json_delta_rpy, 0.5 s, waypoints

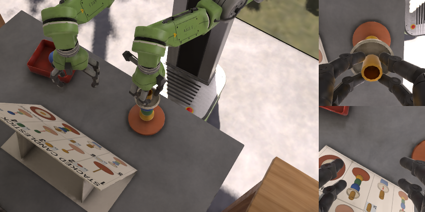R 606 -132 201, 0 1 -100, -51 86 0, 82, tips 18 -49 147, 18 49 147, -18 49 146, -18 -49 146. L 532 72 188, 0 0 -100, -98 20 0, 19, tips 18 17 147, 18 -17 147, -18 -18 146, -18 17 147. Base. Camera 972 307 1073, -42 -18 -89, -49 87 5

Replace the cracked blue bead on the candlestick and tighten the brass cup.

{"right": {"position": {"x": -0.2, "y": 0.2, "z": 0.1}, "rotation": {"roll": -0.1, "pitch": 0.0, "yaw": 0.0}, "thumb": {"thumb_x": 0.0, "thumb_y": -0.6, "thumb_z": 0.0}, "index": {"index_x": 0.0, "index_y": 0.3, "index_z": 0.0}, "middle": {"middle_x": 0.0, "middle_y": 0.3, "middle_z": 0.0}, "ring": {"ring_x": 0.0, "ring_y": 0.3, "ring_z": 0.0}}, "left": {"position": {"x": -0.2, "y": -0.6, "z": 0.0}, "rotation": {"roll": 0.1, "pitch": -0.3, "yaw": 55.3}, "grip": 0.04, "thumb": {"thumb_x": 0.0, "thumb_y": -4.5, "thumb_z": 0.1}, "index": {"index_x": 0.0, "index_y": 9.1, "index_z": 0.1}, "middle": {"middle_x": 0.0, "middle_y": 8.9, "middle_z": 0.1}, "ring": {"ring_x": 0.0, "ring_y": -9.1, "ring_z": 0.1}}, "base": {"forward": -0.1, "left": -0.1, "turn_left": 0.0}}
